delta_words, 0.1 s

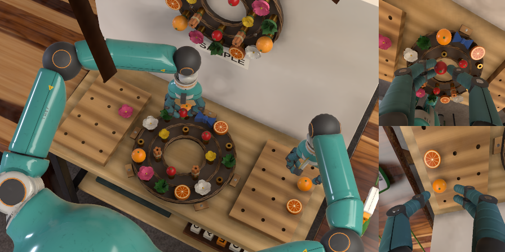R 336 1499 754, -1 100 0, -78 -1 63, 45, tips 0 -31 145, 12 31 146, -12 31 146. L 10 1480 934, -2 100 0, 99 2 -13, 19, tips 0 18 145, 12 -18 146, -12 -17 146. Base. Camera 2428, 1 86 51, 100 -2 0

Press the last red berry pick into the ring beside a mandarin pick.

R right 9 down 13 near 3 ccw 1 open 1t500500500i500499500m500500500 L right 7 down 13 near 2 tipaway 0 close 15t500495498i500503499m500505498
